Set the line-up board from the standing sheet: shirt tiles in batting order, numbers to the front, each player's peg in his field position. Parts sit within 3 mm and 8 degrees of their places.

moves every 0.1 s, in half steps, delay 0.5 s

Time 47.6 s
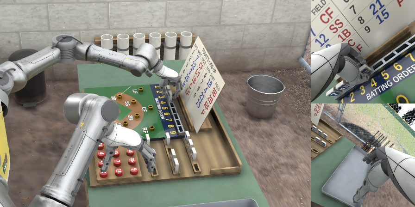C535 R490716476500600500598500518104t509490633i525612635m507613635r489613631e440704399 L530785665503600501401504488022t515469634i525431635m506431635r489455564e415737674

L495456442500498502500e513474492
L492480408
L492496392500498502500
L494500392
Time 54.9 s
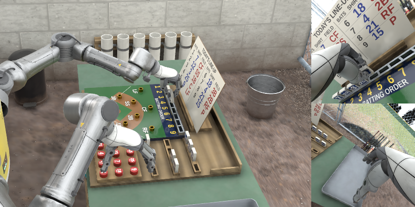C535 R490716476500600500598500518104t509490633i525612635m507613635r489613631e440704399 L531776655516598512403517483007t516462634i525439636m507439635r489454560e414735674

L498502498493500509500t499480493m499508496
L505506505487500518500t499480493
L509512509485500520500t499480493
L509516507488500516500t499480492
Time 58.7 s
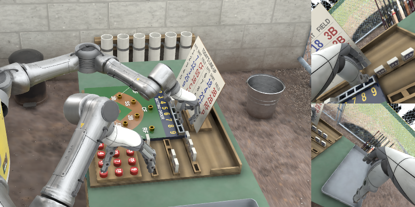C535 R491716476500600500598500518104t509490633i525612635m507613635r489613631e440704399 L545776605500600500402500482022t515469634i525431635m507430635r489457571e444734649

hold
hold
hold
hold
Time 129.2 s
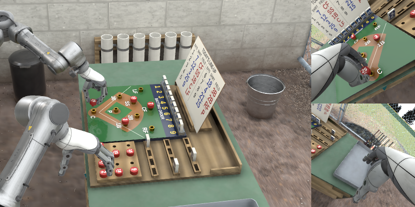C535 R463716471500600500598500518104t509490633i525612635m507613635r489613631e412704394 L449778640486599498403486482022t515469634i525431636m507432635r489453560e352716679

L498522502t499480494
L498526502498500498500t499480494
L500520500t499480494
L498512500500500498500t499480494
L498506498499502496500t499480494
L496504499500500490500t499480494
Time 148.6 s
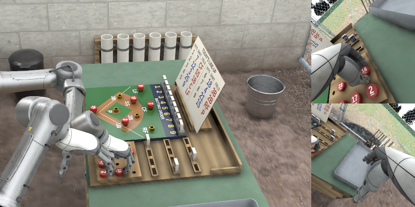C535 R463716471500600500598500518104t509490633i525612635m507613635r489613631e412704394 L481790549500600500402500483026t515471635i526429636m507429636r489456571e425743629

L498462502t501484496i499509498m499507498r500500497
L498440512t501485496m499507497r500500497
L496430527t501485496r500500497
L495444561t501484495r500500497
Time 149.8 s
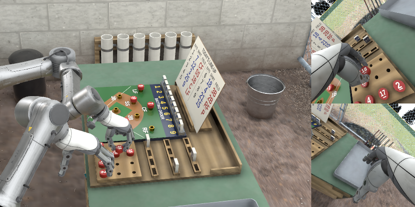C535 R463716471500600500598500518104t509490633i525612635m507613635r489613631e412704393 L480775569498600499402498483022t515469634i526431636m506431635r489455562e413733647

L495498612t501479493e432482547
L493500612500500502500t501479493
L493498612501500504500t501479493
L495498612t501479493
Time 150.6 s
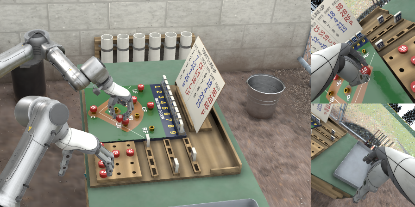C535 R463716471500600500598500518104t509490633i525612635m507613635r489613631e412704394 L477775617493600499402493482021t515469634i526431635m507431635r489454560e384729671

L493498602501498504500t501479494
L495498590500500502500t501480494
L495498576500500502500t501480494
L495502559500500502500t501479494
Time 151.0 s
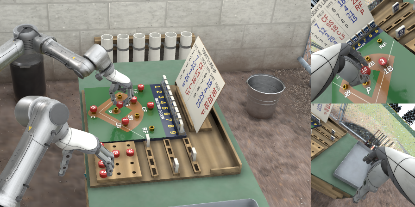C535 R463716471500600500598500518104t509490633i525612635m507613635r489613631e412704394 L476775641491600498402491483022t515469634i526431635m507431635r489454560e373726675

L497506545500500502500t501479494
L498508527500500502500t501479493
L498508512t501479493
Lt501479493
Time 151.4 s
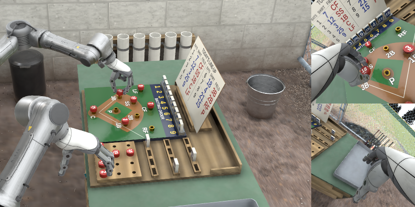C535 R463716471500600500598500518104t509490633i525612635m507613635r489613631e412704394 L475776662488599498402488482022t515469634i526431635m507431635r489454560e368724677

Lt501480493
Lt501480493
Lt501480493
Lt501480494
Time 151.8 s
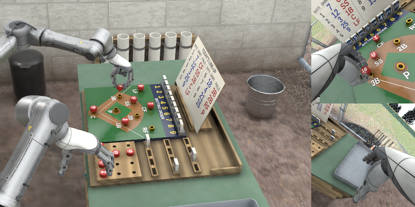C535 R463716471500600500598500518104t509490633i525612635m507613635r489613631e412704394 L475777670487599497403486482021t515469634i526431635m507431635r489454560e368725677

Lt501480494
L497498496t501480494
L499498496t501479494
Lt501479494
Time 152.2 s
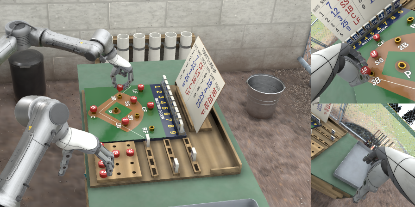C535 R463716471500600500598500518104t509490633i525612635m507613635r489613631e412704394 L475778670487599498403486482022t515469634i526431635m507431635r489454560e368725677

Lt500479494
L498498498t500479493i498512496
Lt500479493
L498506498t500479493
L498520498t500479493
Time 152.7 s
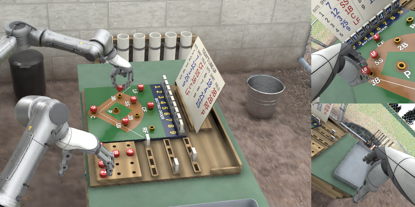C535 R463716471500600500598500518104t509490633i525612635m507613635r489613631e412704394 L475778670487599498403486482022t515469634i526431635m507431635r489454560e368725677

L498526498500498500500t500480493
L498520500t500480493
L498510500500500498500t500480494
L498504498501500494500t500479494
L496504499502500490500t500479494
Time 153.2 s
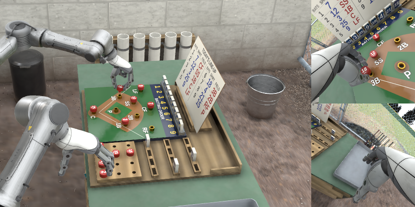C535 R463716471500600500598500518104t509490633i525612635m507613635r489613631e412704394 L475780670487599498402486482021t515469634i526431635m507431635r489454560e368726677

L492508499502500486500t500479494
L492510499502500484500t500479494
L491512497502500486500t500479493
L493508497501500492500t500479493
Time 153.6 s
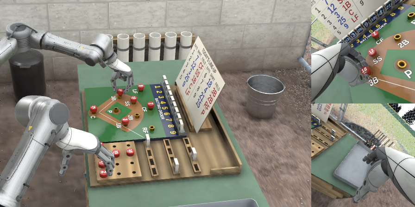C535 R463716471500600500598500518104t509490633i525612635m507613635r489613631e412704394 L475783670488599498402488482022t515469634i526431635m507431635r489454560e367727677

L496504499501500496500t500479493
L498500498t500479494
Lt500479494
Lt500479494
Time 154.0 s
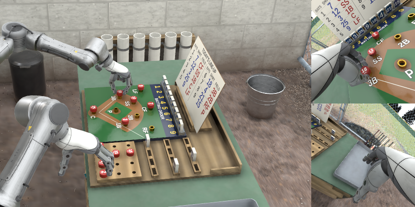C535 R463716471500600500598500518104t509490633i525612635m507613635r489613631e412704394 L474785670499600500402499482022t515469634i526431635m507432635r489454560e362728679

Lt500479493
Lt500484495i498509497m500506497
Lt500495499i499503499m500502499
L498500498t500501500i500499500m500499500
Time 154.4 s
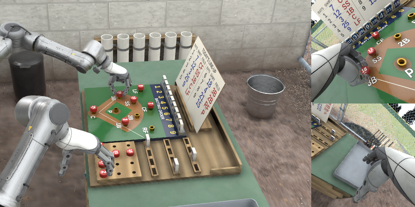C535 R463716471500600500598500518104t509490633i525612635m507613635r489613631e412704394 L474786670501600500402501482021t515469634i526431635m507432635r489454560e361728679

hold
Lt500501500
Li500499500m500499500
L498498500t500503500i500497500m500497500
Lt499505500i500494500m500493500r500501503
Lt499504500i500496500m500495500r500502506
L498494498t500501500r500503507
L498484498i499500500r500501506
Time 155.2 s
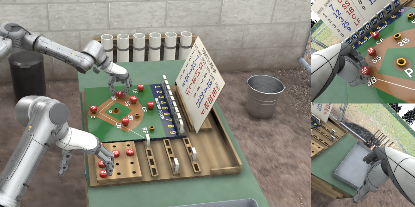C535 R463716471500600500598500518104t509490633i525612635m507613635r489613631e412704394 L474786670500600500402500482026t515471634i526429636m507429635r489454560e361728679

L499472496r500500505
L497460482
L494454460r500500502
L489466429e510486497
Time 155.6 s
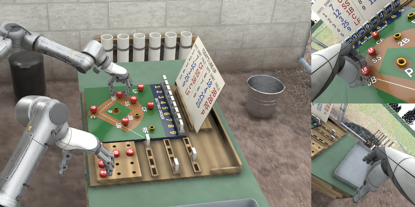C535 R463716471500600500598500518104t509490633i525612635m507613635r489613631e412704394 L474786670500600500402500482035t514475634i526424636m507424635r489456566e361728679

L487484401
L485496387
L485500385
L485502387
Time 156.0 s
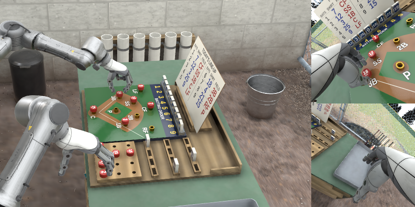C535 R463716471500600500598500518104t509490633i525612635m507613635r489613631e412704394 L474779666501600500402501482035t514475634i525424636m507424635r489456571e360726679

L485500387
L485500385498502502500e558518481
L487500387e563518478
L487502387e569518473
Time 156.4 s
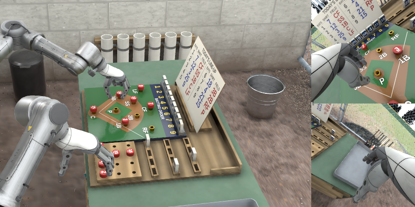C535 R463716471500600500598500518104t509490633i525612635m507613635r489613631e412704394 L471778644501600501402501481035t514475634i525424636m507424635r489456571e364726678

L485502387
L485500387
L485498387
L486500391
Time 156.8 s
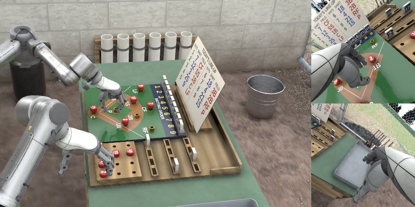C535 R463716471500600500598500518104t509490633i525612635m507613635r489613631e412703393 L468778620500600500402500482035t514475634i525424636m507424635r489456571e375730675

L484502397e576514444
L487504411
L489506425
L492516445
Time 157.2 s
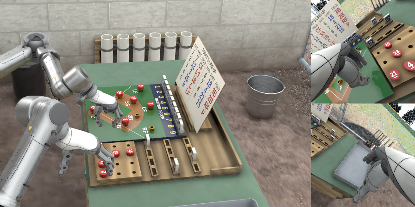C535 R463716471500600500598500518104t509490633i525612635m507613635r489613631e412704394 L466778596500600500402500482035t514475634i525424636m507424635r489456571e391735666

L493524465
L495522483
L497514494
L498506500
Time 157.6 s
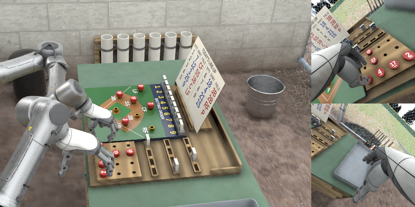C535 R463716471500600500598500518104t509490633i525612635m507613635r489613631e412704394 L463779576500600500402500482035t514475634i525424636m507424635r489456571e406738655

hold
hold
hold
hold
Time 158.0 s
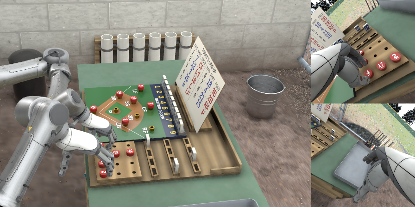C535 R463716471500600500598500518104t509490633i525612635m507613635r489613631e412704394 L463784571500600500402500482035t514475634i525424636m507424635r489456571e409742651

L497500505
hold
hold
L498498502
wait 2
L498512502
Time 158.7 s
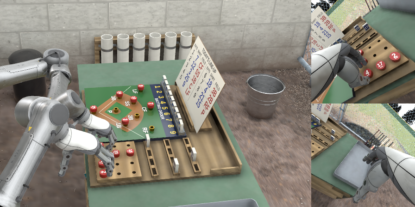C535 R463716471500600500598500518104t509490633i525612635m507613635r489613631e412704394 L463784571500600500402500482035t514475634i525424636m507424635r489456571e409742652

L498524502
L498524502
L498516500t500498500i500502500m500502500
L498510500t501495500i500505500m500505500
Li500505500
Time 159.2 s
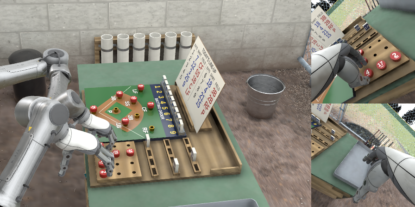C535 R463716471500600500598500518104t509490633i525612635m507613635r489613631e412704394 L463785571500600500402500482035t514475634i525424636m507424635r489456571e409743652

Lt501496500i500505500m500505500
Lt500499500m500505500
Lt500501500i500500499m500505500
Lt500499500i500502500m500501500
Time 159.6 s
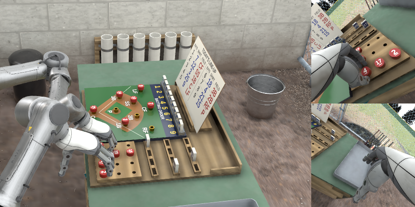C535 R463716471500600500598500518104t509490633i525612635m507613635r489613631e412704394 L463789571500600500402500482030t515473634i525426636m507426635r489456571e408746652

L496496501t501489498i500505499m500502499r500500499
L496484501t502483495i499509498m500505497r500500497
L498466502t501484496m500506497
L503442510t501485496i498510497m500508497r500500497e501454506
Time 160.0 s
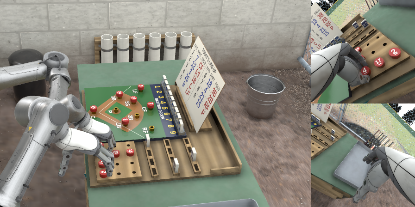C535 R463716471500600500598500518104t509490633i525612635m507613635r489613631e412704394 L463790571500600500402500482025t515472634i526429636m507431636r489456571e408746652

L510430523t501485496r500500497
L524442551500500502500t501483495i498511497r500500497
L538468579499500504500t501482495r500500497
L547486596499500504500t502482495r500499497
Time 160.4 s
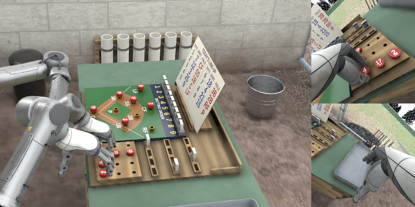C535 R463716471500600500598500518104t509490633i525612635m507613635r489613631e412704394 L463786571500600500402500482022t515469634i526430636m507431635r489456569e409744652

L548496600499500504500t502480494i498512497m499509497r500499497
L547500598499500504500t502478493i498513496m499509496r500499497
L547498598499500504500t502478493r500499498
L547498598501500504500t502479493
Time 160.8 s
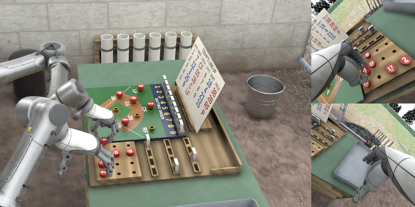C535 R463716471500600500598500518104t509490633i525612635m507613635r489613631e412704394 L468775581498600500402498482022t515469634i526430636m507432635r489456565e404735657

L547500596501500504500t502478493r500498499e482490515
L547500594501500504500t502479494e489492510
L544500590499498504500t502479494e496496503
L538500579t502478493e502498500
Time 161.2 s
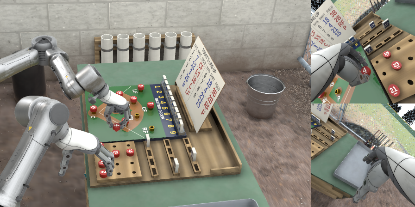C535 R463716471500600500598500518104t509490633i525612635m507613635r489613631e412704394 L479775602494600499402494483021t515469634i526431636m506432635r489455561e395733664

Re505502503 L532500566500500502500t502478493
L526502551501500504500t501478493
L518508540501500504500t501478493
L512504523t501478493
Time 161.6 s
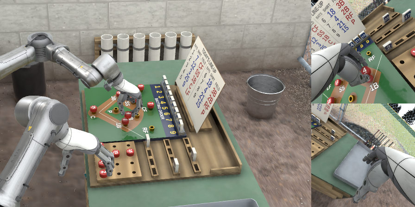C535 R463716471500600500598500518104t509490633i525612635m507613635r489613631e412704393 L489775622490599498402489482021t515469634i526431636m506432635r489453560e392731666

L503508510500500500500t501478493m500508497
Lt501478493
L498500500t501478493
Lt501478493
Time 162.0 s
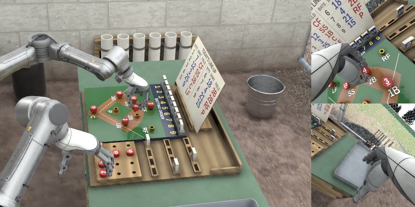C535 R463716471500600500598500518104t509490633i525612635m507613635r489613631e412704394 L495776634487599497403486482021t515469634i526431636m506432635r489453560e394731665

Lt501479493
Lt501479493
Lt501479493
Lt501479494
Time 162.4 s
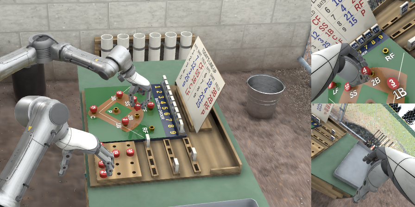C535 R463716471500600500598500518104t509490633i525612635m507613635r489613631e412704394 L495778635486599497403486483021t515469634i526431636m506432635r489453560e394732665

L498498498t501479494
Lt501479494
Lt501479493
Lt501479493
Lt500479493
L498506500t500479494e504500497
L498520502496498499500t500479494e502506502
L498526502t500479494
L498520502t500479493
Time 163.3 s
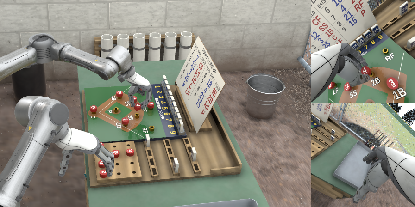C535 R463716471500600500598500518104t509490633i525612635m507613635r489613631e412704394 L495778635486599497403486482021t515469634i526431636m506432635r489453560e394732665

L498510500500500498500t500479493
L498506498499500496500t500479493m501508497
L496506499500500490500t500479493
L492508499504500485500t500479494
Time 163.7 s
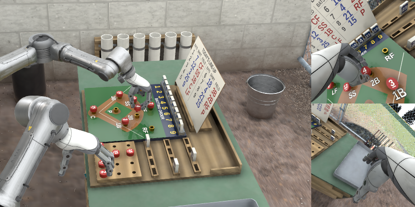C535 R463716471500600500598500518104t509490633i525612635m507613635r489613631e412704394 L496780635487599496403486482021t515469634i526431636m506432635r489453560e393733665

L490510500504500483500t500478493
L492510499502500486500t500479493
L494508499500500490500t500479494
Lt500479494
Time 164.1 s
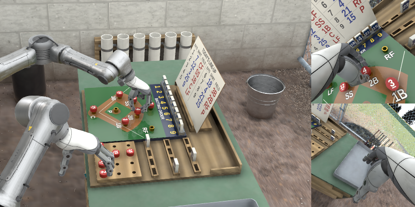C535 R463716471500600500598500518104t509490633i525612635m507613635r489613631e412704394 L496783635489599495402488482022t515469634i526431636m507432635r489453560e392735666

Lt500479494
Lt500478493
Lt500478493
L498500500t500489497i499507498m500504498
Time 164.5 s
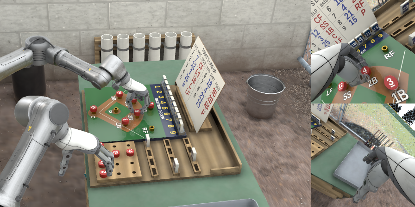C535 R463716471500600500598500518104t509490633i525612635m507613635r489613631e412704394 L495786635500600497402499482022t515469634i526431636m507432635r489453560e387738669

Lt500501500i500501500m500501500
Li500499500m500499500
hold
Lt500500499i500499500m500499500
